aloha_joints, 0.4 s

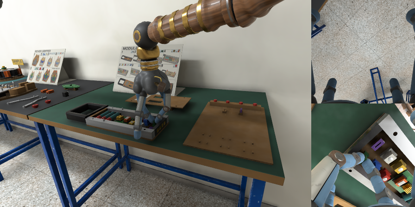R joints 59 65 -118 119 54 -82 -18, 491 -207 28, 0 -3 -100, 4 100 -3, 0, tips 0 -9 178, 116 0 177, 0 9 178, -116 0 177. L joints 30 76 89 92 -76 -91 -32, 249 868 216, 0 0 -100, 0 -100 0, 195, tips 0 110 179, 110 0 179, 0 -110 179, -110 0 179. Torso joints 458. Base. Camera -25 -467 306, 84 41 -35, 42 -91 -6
[0.531, 1.321, 1.555, 1.611, -1.321, -1.595, -0.566, 1.00, 0.000, 0.110, 0.179, 0.110, 0.000, 0.179, 0.000, -0.110, 0.179, -0.110, 0.000, 0.179, 1.037, 1.133, -2.058, 2.080, 0.934, -1.437, -0.320, 0.00, 0.000, -0.009, 0.178, 0.116, 0.000, 0.177, 0.000, 0.009, 0.178, -0.116, 0.000, 0.177, 0.458, 0.000, 0.000, 0.000]

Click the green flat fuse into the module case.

[0.529, 1.322, 1.554, 1.612, -1.322, -1.596, -0.565, 1.00, 0.000, 0.110, 0.179, 0.110, 0.000, 0.179, 0.000, -0.110, 0.179, -0.110, 0.000, 0.179, 1.037, 1.126, -2.067, 2.066, 0.926, -1.427, -0.325, 0.00, 0.000, 0.009, 0.166, 0.116, 0.000, 0.176, 0.000, -0.018, 0.159, -0.116, 0.000, 0.177, 0.458, 0.000, 0.000, 0.000]
